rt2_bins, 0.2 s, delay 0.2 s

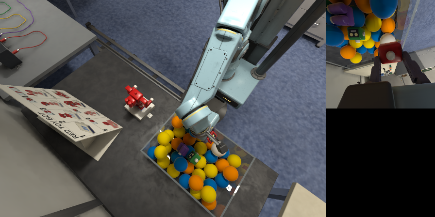R 537 152 187, -12 43 -90, -99 -2 12, 43. Base. Camera 747 112 763, -32 -26 -91, -64 77 1

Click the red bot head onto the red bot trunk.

0 128 91 135 116 102 166 138 128 128 128
